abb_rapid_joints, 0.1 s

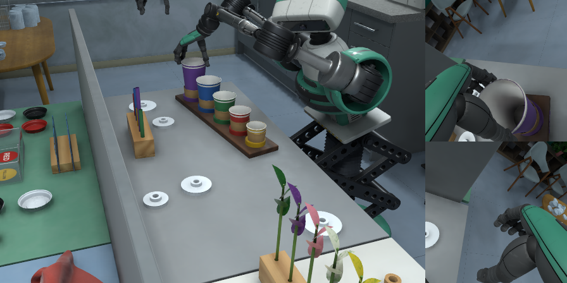R joints 146 61 -86 81 -102 100 -144, 580 -397 1112, 0 0 -100, 94 -35 0, 76, tips 15 1 125, 21 92 126, 4 92 125, -12 92 122, -27 93 108. L joints 137 -13 -93 72 94 -61 47, 468 -287 943, -4 -4 -100, -71 70 0, 93, tips 15 9 124, 21 -101 126, 4 -97 125, -12 -94 122, -28 -94 107. Torso joints 101. Base. Camera 922 1284 1495, -28 -83 -48, -95 32 0
T_ROB_R: MoveAbsJ [146.2,60.6,-85.9,81.3,-101.6,100.0,-144.4], vmax, fine, tool0;
T_ROB_R: g_MoveTo 75.7;
T_ROB_R: Set_thumb [15.4,1.4,124.8];
T_ROB_R: Set_index [21.2,92.5,125.8];
T_ROB_R: Set_middle [4.1,91.8,125.4];
T_ROB_R: Set_ring [-12.4,92.5,121.9];
T_ROB_R: Set_little [-27.1,92.7,107.9];
T_ROB_L: MoveAbsJ [136.5,-12.5,-92.7,72.2,94.4,-60.5,46.8], vmax, fine, tool0;
T_ROB_L: g_MoveTo 93.0;
T_ROB_L: Set_thumb [14.9,9.2,123.9];
T_ROB_L: Set_index [20.7,-101.0,125.7];
T_ROB_L: Set_middle [4.0,-96.6,125.1];
T_ROB_L: Set_ring [-12.5,-94.0,121.6];
T_ROB_L: Set_little [-27.6,-94.3,107.3];
Set_torso [101.1];
Set_base [0.0,0.0,0.0];

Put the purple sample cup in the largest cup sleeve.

T_ROB_R: g_MoveTo 75.8;
T_ROB_R: Set_thumb [15.4,1.2,124.9];
T_ROB_R: Set_index [21.1,92.7,125.8];
T_ROB_R: Set_middle [4.1,92.0,125.5];
T_ROB_R: Set_ring [-12.3,91.9,121.9];
T_ROB_R: Set_little [-27.4,93.6,107.7];
T_ROB_L: MoveAbsJ [136.6,-12.6,-92.5,72.0,94.4,-60.7,46.7], vmax, fine, tool0;
T_ROB_L: g_MoveTo 96.0;
T_ROB_L: Set_thumb [14.9,10.7,123.4];
T_ROB_L: Set_index [20.7,-105.5,124.3];
T_ROB_L: Set_middle [4.0,-100.6,125.1];
T_ROB_L: Set_ring [-12.5,-97.6,121.6];
T_ROB_L: Set_little [-27.6,-97.8,105.8];
